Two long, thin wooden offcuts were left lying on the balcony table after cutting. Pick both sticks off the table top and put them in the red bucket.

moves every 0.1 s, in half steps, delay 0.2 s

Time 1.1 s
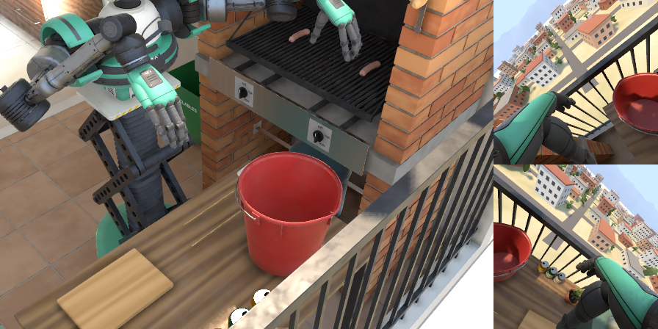C541 R461675489500600500571500430096t515488623i521606624m504606625r487607622l472604602e377680512 L559674573500600500429500571096t515512623i521394624m504394625r487393622l472396602e532682653

hold
Rm500498500
R500500500i498500500m500481499r500489501l500498501
Ri496500500m500456485r500458494l502476507
Ri495500500m502444462r502436467l506446496
Rm502458456r503448447l507439468
Ri498500500m502482468r502476456l504462454
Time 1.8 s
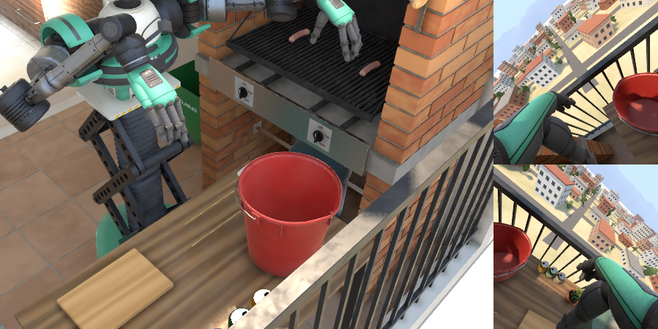C541 R461675489500600500571500430086t515488623i518605624m504573618r487578620l473590608e377680512 L559674573500600500429500571096t515512623i521394624m504394625r487393622l472396602e532682653

Rl502488463
Rm500499494l500500483
Ri500499500m500500496r500501495
R500516508t500506501i500494501
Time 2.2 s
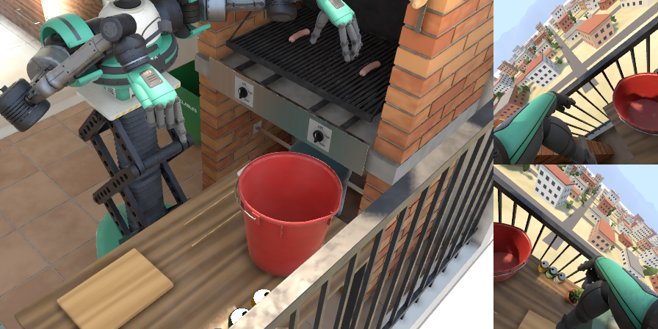C541 R461675489500600500571500430072t515488623i516605624m506544578r490539571l478539563e377680512 L559674573500600500429500571096t515512623i521394624m504394625r487393622l472396602e532682653

R500542520t500511501i499489501m500500498
R499568531t500512501i499485498
R498584537t500511499i500486492 L498498500
R499592543t500511493i500487485
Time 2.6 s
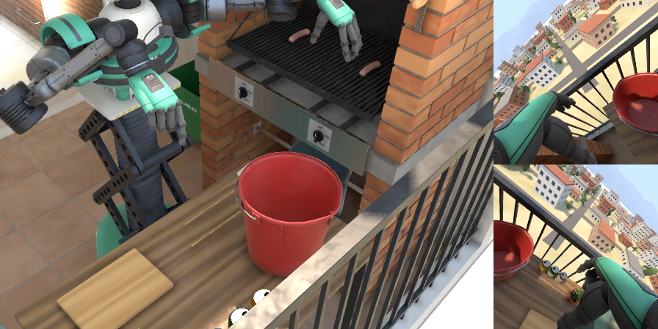C541 R461681492500600500571500430059t515496624i515596625m506544575r490540566l478539560e375682512 L559674573500600500429500571096t515512623i521394624m504394625r487393622l472396602e532682653

R500596545t500513485i501489485
R502598545t500511484i501490491
R502598545t501509489i502490497
R500598545t501511495i501490500
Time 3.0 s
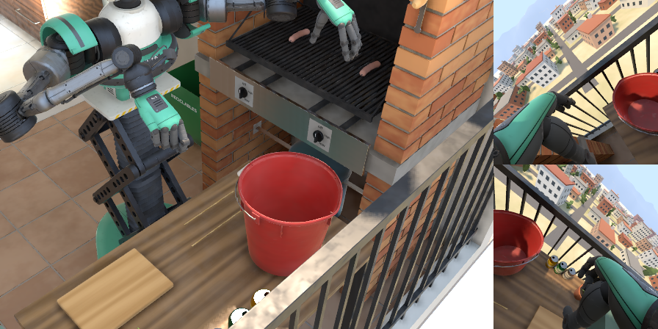C541 R461701501500600500571499430034t516512615i516578609m506544574r490540566l478539560e367689513 L559674573500600500429500571096t515512623i521394624m504394625r487393622l472396602e532682653

R500596545t501510498i501489500
R500598545t501511499i500494500
R500598545i501495499
R499598543t501505500
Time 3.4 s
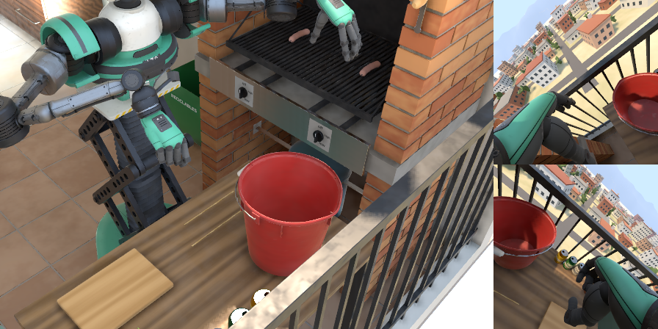C541 R461721510500600500571499430016t517524607i517566608m506543574r490540566l478539560e361695514 L559674573500600500429500571096t515512623i521394624m504394625r487393622l472396602e532682653

R502596545t500499500i501497499
R502598545t500502497i501491496m500500498r500500498l501501498
R500598545t500501500i500499500m500500501r500499500l501500500
R500598545t500503499i500497499m501500500r500500499l501500499
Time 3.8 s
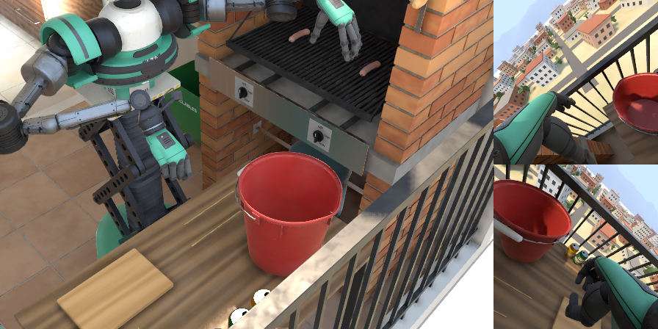C541 R461741519500600500571500430009t517529606i518562607m506543574r490540566l478539560e359700515 L559674573500600500429500571096t515512623i521394624m504394625r487393622l472396602e532682653

R500598545t500501501i499504502m500500501r500500501l500500501
R501598543
R501598543t500500501
R501598543e523542509
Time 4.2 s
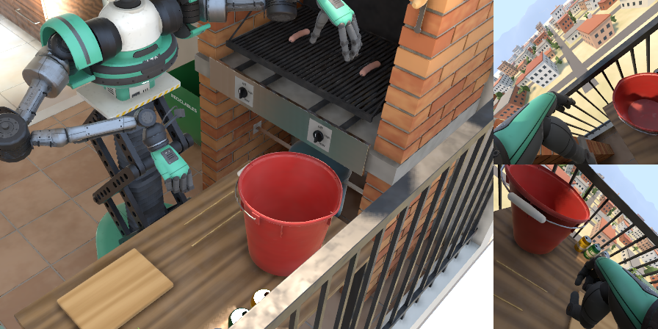C541 R461762529500600500571500430005t517532606i518560607m506543574r490540566l479539559e361708517 L559674573500600500429500571096t515512623i521394624m504394625r487393622l472396602e532682653

R500596545500502500500e524540509
R500584539e538510496
R503564532500500500500e560464475
R503548522e580430464
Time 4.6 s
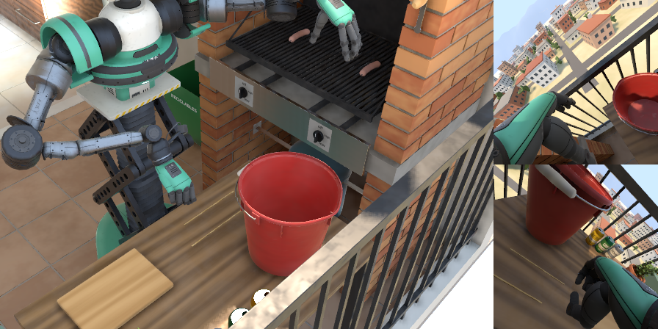C541 R461783538500600500571500429006t517532606i518562608m506543574r490540566l478539560e366717519 L559674573500600500429500571096t515512623i521394624m504394625r487393622l472396602e532682653

R500546516e596422469
R497552515e613420482
R496556511e631422498
R497542503e600442507
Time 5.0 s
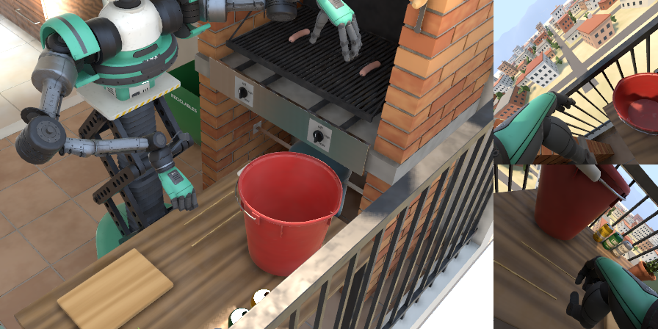C541 R462794543501600500571499430006t517532606i518562608m506543574r490540566l478539560e381707513 L559674573500600500429500571096t515512623i521394624m504394625r487393622l472396602e532682653

Re549474508
hold
R496500499
R498500500
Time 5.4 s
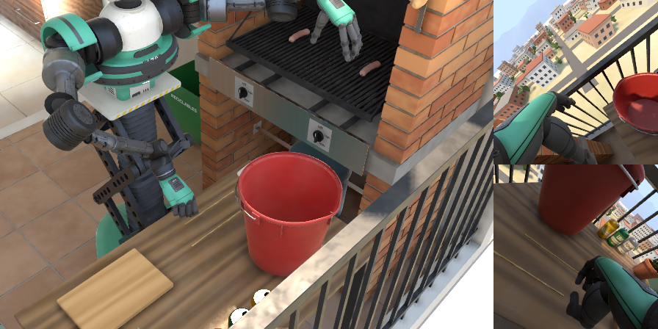C541 R461801543500600500571500430006t517532606i518562608m506543574r490540566l478539560e400696513 L559674573500600500429500571096t515512623i521394624m504394625r487393622l472396602e532682653

R503518505e539490510
R508544510e581490525
R511556512e580506530
R510554510498502502500e550526524
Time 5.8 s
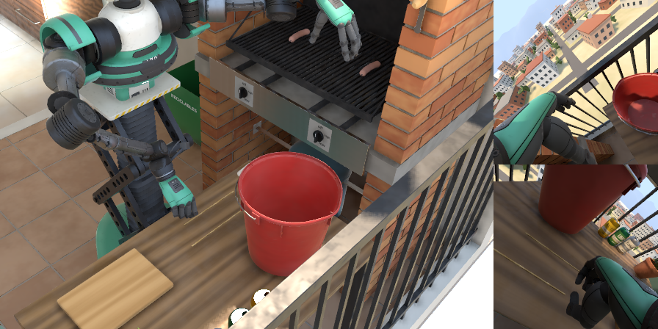C541 R461803544500600500571500430006t517532606i518562608m506543574r490540566l478539560e403695514 L558674573500600500429500571096t515512623i521394624m504394625r487393622l472396602e532682653

R506536507
R503514503
hold
hold
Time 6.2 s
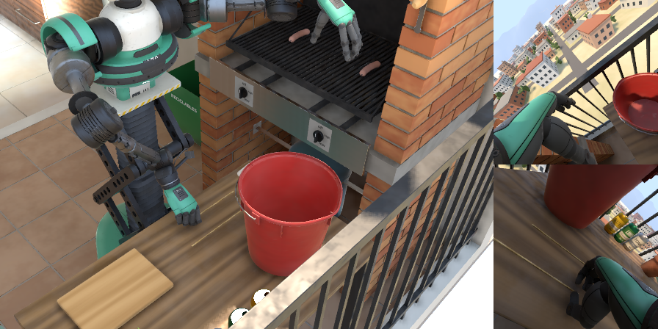C541 R463813546499600500571500429006t517532606i518562608m506543574r490540566l478539560e415698519 L559674573500600500429500571096t515512623i521394624m504394625r487393622l472396602e532682653

hold
Rt500501500i500499500
Rt500505500i500495500
hold
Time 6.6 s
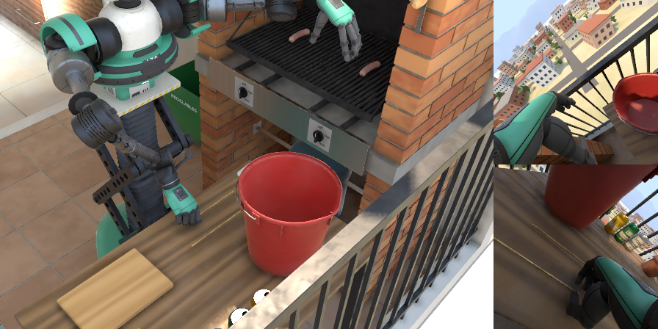C541 R463813546499600500571500429006t517532606i518562608m506543574r490540566l478539560e415699519 L559674573500600500429500571096t515512623i521394624m504394625r487393622l472396602e532682653

Ri500495500
Ri501495500
Rt500501500i501495500
Rt500501500i501495500
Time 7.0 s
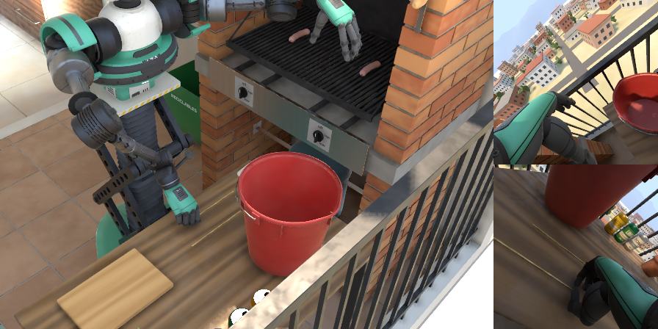C541 R463813546499600500571500429000t517536607i518557608m506543574r490540566l478539560e415699519 L559674573500600500429500571096t515512623i521394624m504394625r487393622l472396602e532682653

Rt500502500
Rt500504500
R500492500t500504500
R500484500t500505500e488492492
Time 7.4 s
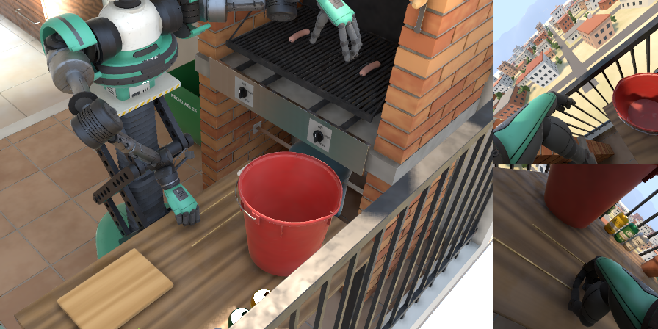C541 R463813546499600500571500429000t517538607i519552608m506543574r490540566l478539560e415699519 L559674573500600500429500571096t515512623i521394624m504394625r487393622l472396602e532682653

R502470498500498500500t500502498i500497498r500500499l500500499e475490487
R502458498m500500498r500500497l501500498e463484481
R507442494498496502500t501501498m500500497l501500497e457480481
R510432490497494503500t501502499m500500497r500500497e449482480
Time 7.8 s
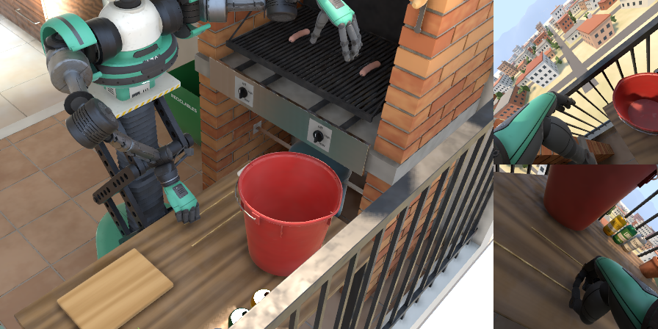C541 R464808546499600500571500430000t517541607i519552608m506543574r490540566l478539559e412697518 L559674573500600500429500571096t515512623i521394624m504394625r487393622l472396602e532682653

R515420484495490503500m500500497r500500497l500500498e440480480
R518410480493488504500r500501498l500501498e437482483
R524402476491486504500m500501498r500501498e450468488
R525398474491486506500
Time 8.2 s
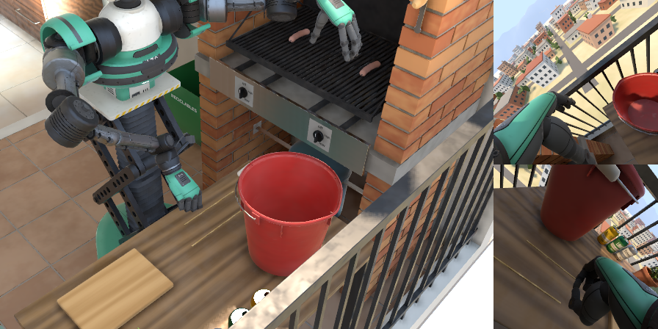C541 R466793543497600496575500434000t517540606i519551608m506543570r490540562l479539556e402693514 L559674573500600500429500571096t515512623i521394624m504394625r487393622l472396602e532682653

R525396476491486506500m500500499
R527398476491486506500t500502499
R531398475491486506500
R535400474491486506500
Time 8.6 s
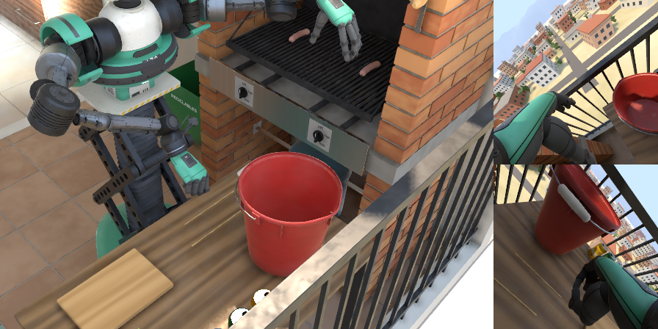C541 R471772538494599489581498441000t517540606i519551608m506544568r490541561l479540555e394683512 L559674573500600500429500571096t515512623i521394624m504394625r487393622l472396602e532682653

R541402473491486506500
R545406472491486506500
R551408470491484506500i501498499e510452516
R555410470491484506500t501501499e516454519
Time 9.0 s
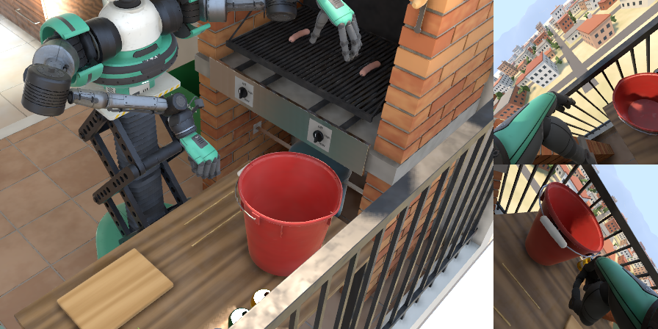C541 R479752532492598482587498450000t517540606i519551608m506544568r490541561l479540555e392671514 L559674573500600500429500571096t515512623i521394624m504394625r487393622l472396602e532682653

R557412469492486508500e523458520
R556412467492486508500
R557410469491486506500
R557412469491486506500t500502499i500499499
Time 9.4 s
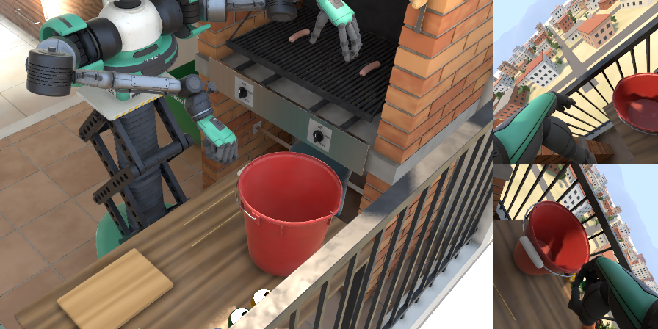C541 R490733525489596475591500459000t518539606i520551608m506544568r490541561l479540555e395662518 L559674573500600500429500571096t515512623i521394624m504394625r487393622l472396602e532682653

R557416469491486506500
R556420467491486506500
R556432467489486506500
R554448468487486505500
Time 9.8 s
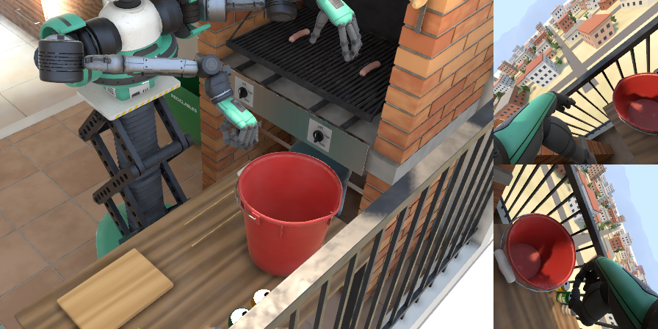C541 R502715518487594468595503469000t518539606i520551608m506544568r490541561l479540555e401657521 L559674573500600500429500571096t515512623i521394624m504394625r487393622l472396602e532682653

R538468477490490502500
R516488490494496501500
R502498498i500498499
hold
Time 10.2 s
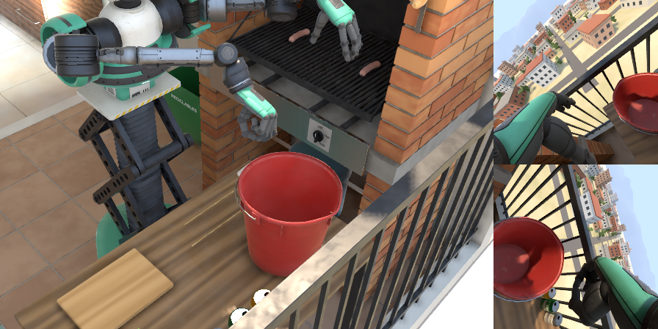C541 R511705513487591460597504476000t518540606i520551608m506544568r490541561l479540555e409655525 L559674573500600500429500571096t515512623i521394624m504394625r487393622l472396602e532682653

hold
hold
hold
Li499500500m500510500r500504501
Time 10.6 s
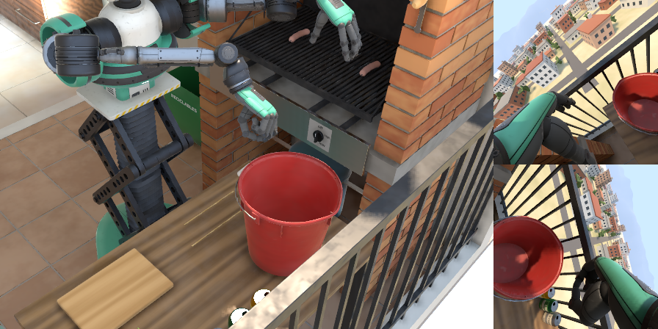C541 R511705513486591460597504476000t518540606i520551608m506544568r490541561l479540555e410655525 L559674573500600500429500571096t515512623i521394624m504394625r487393622l472396602e532682653

Li497500500m500534493r500524499l501512505
Li495500500m501555471r501558481l505543504
Li495500500m502549457r502560455l507563481
Lm502527461r502539451l505551456
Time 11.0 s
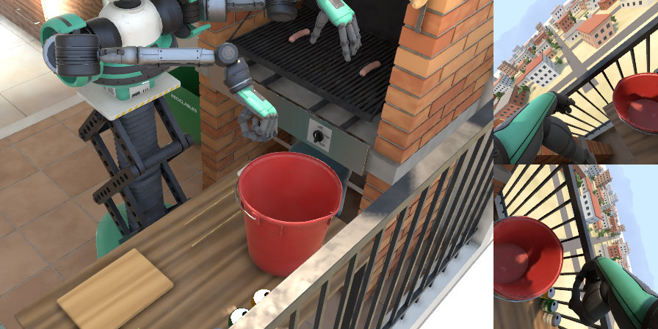C541 R511705513487591460597504476000t518540606i520551608m506544568r490541561l479540555e409655525 L559674573500600500429500571091t515512623i519394624m504417622r487409622l473403606e532682653

Lm501508479l503523458
Lm500502493r501501488l501502477
Lm500501495l500498493
R498498500i500499499 L498502500t500498501i500508502r501499495l500499495
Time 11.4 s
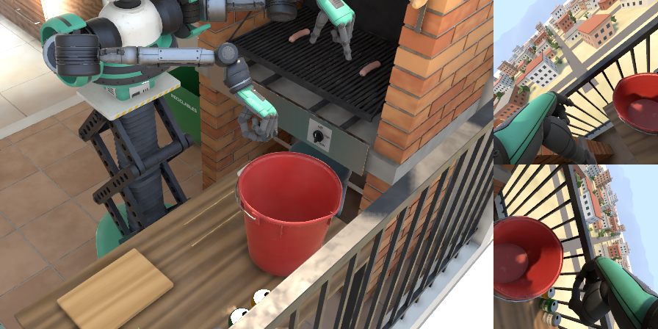C541 R511705513487591460597504476000t518540606i520551608m506544568r490541561l479540555e409655525 L559674573500600500429500571072t515512623i515395624m506456579r489461572l478462566e532682653

R489494496502504498500t499496502i499505501m500500501r500500501l500500501 L488524503t500493502i500513502
R477490491505506497500t498484504i497518503m500499503r500500502l500499502 L474550504t500488501i500516497
R468484484507510496500t498477504i497526503m500499504r500499505l500499504 L460574505t500487501i500512494
R459480480509512494500t499478502i497522502m500499504l501499503 L452588506t500490500i500510487
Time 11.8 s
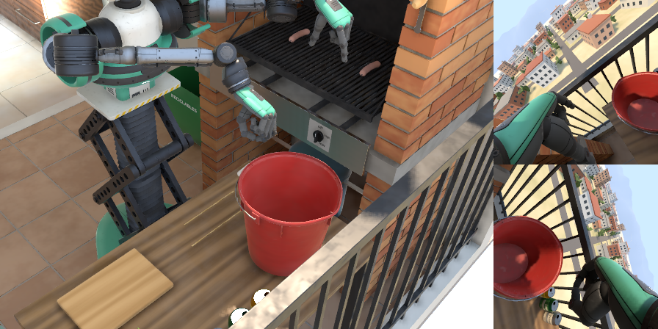C541 R510705512487591461597503475000t517538607i519554608m506544569r490541561l478540556e409655525 L557677573500600500429500571063t515508624i515405626m506457575r490460567l478461560e533683654

R452478478509514494500t499487500i498514500m500501504r500500502l500500502e453492490 L448596507i501511485
R447478475511514494500m500501502r500500501e448494489 L448596507t500499497i501511489
R445474473511516494500i500502500l500500501e445496490 L448598507t500495493i501510495
R440472470512518491500 L448598507t501490485i501509499
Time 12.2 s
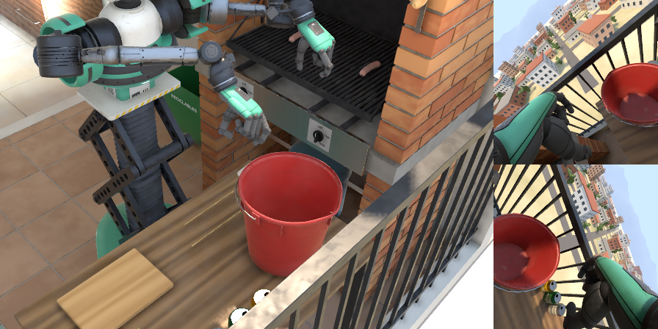C541 R501701508487594468594501467032t515514610i515580611m506543574r490540565l479539559e400654523 L548696575500600500429500571042t515496625i516422610m506457575r490460566l478461560e533694662

R436474471512520491500 L448600507t501489484i502512500
R436472469513520493500 L448598505t501490488i501505500e491528535
R436470469513518493500 L450598505t501490495i501505500
R436470469513518493500 L450598507t501490498
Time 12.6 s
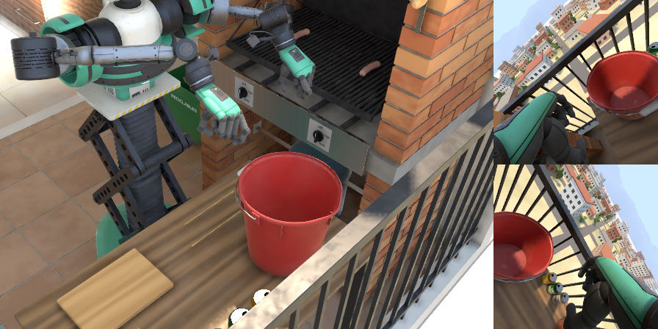C541 R489696502490597477589499455034t515513610i516581611m506543574r490540566l478539560e388654520 L537716576500600500429500571024t516485610i518434608m506457575r490460566l478461560e532702670

R436472469512518491500 L448598507t501489499
R438474470512518491500 L448598507t501491500
R441476472513518493500 L448598507t500499499i501505498m500500499r500500499
R445476473511516494500 L448598507t500503500i500501500r499500500
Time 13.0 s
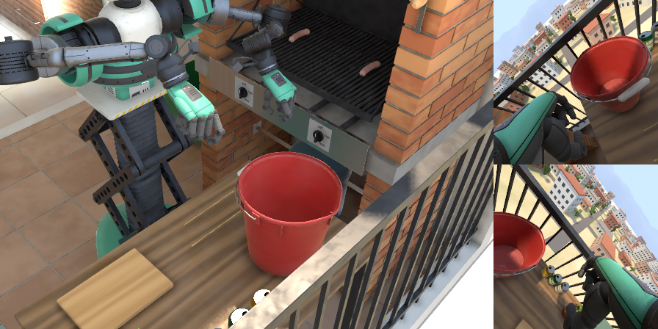C541 R476690496494599488582498443034t515513610i516581611m506543574r490540566l478539560e376657519 L527737577500600500429500571011t517473606i518437608m506457575r490460566l478461560e530708676

R450478476511514494500 L450598507t500499500
R455480479509514496500 L450600507i499498501e486536501
R463482481507512496500e475502506 L450600505t500496500m500500501e485538497
R470486484505508497500 L450600505t500495497i500505497m500500499r500500499l501500499e482542494
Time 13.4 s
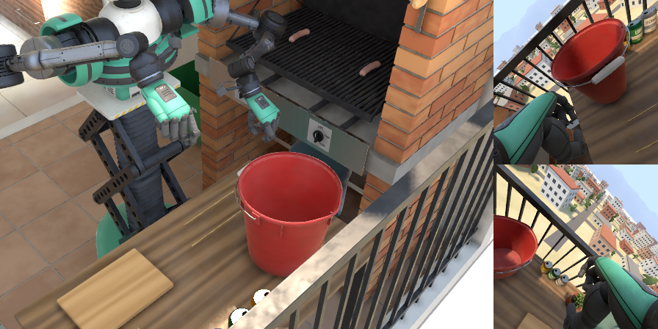C541 R465685491498600496575499434034t515513610i516581611m506543574r490540566l478539560e366660519 L516758578500600500429500571009t518471607i518438608m506457574r490460566l478461560e526716677

R482490492503506497500 L452598504t500499500i499500500m500500501r501500500l501500500e478544493
L450598505i500499500e476546493
R500498500 L454596504e474544491
L458594505e474542491
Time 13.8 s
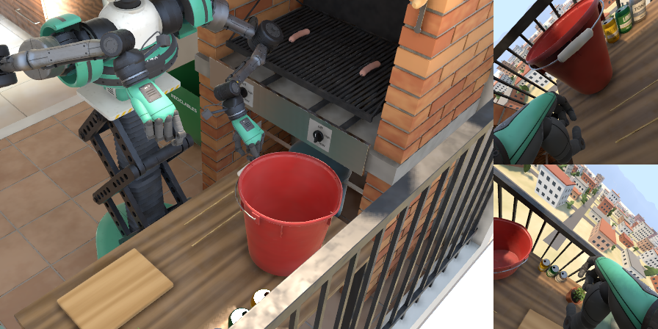C541 R460683488500600500571500430034t515513610i516581611m506543574r490540566l478539560e362661520 L506778579500600500429500571004t518467606i518440607m506457574r490460566l479461559e523725676

L470582504e476534493
L480568502e480526494
L492542502
L496516501
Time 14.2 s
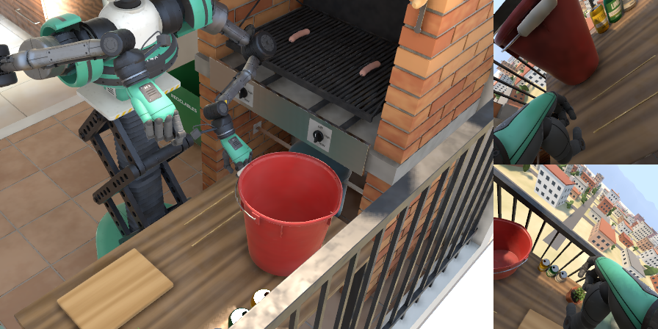C541 R460683488500600500571500430034t515513610i516581611m506543574r490540566l478539560e362661520 L498797580500600500429500571006t518468607i518438607m506457575r491460566l479461559e517733675

hold
hold
hold
hold
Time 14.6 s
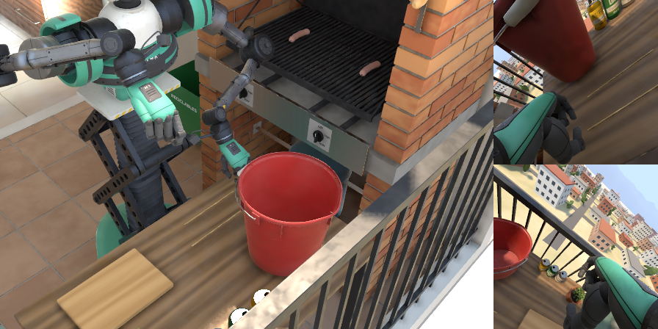C541 R460683488500600500571500430034t515513610i516581611m506543574r490540566l478539560e362661520 L497801580500600500429500571006t518468607i518438607m506457575r491460566l479461559e516735674

L495524495
L490550492
L488560490
L492550492
